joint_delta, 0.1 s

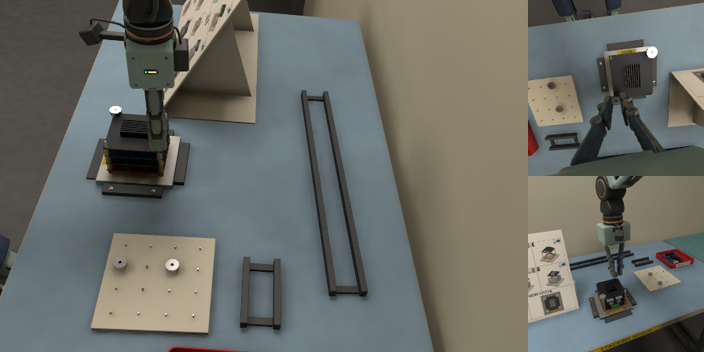R joints 1 14 17 103 -5 63 -171, 463 103 111, 0 0 -100, -15 99 0, 17. Torso joints 225. Base. Camera 585 -499 675, 6 68 -73, 100 1 9

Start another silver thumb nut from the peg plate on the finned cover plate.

R500503500505499492501492 B500500500
